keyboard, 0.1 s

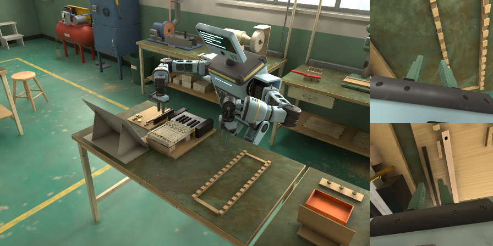R -153 938 1780, 0 100 0, -77 0 64, 29. L 234 860 1311, 0 100 0, 35 0 -94, 37. Base. Camera 1032, 1 50 86, 100 -1 0

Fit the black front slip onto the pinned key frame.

R> f3 x8
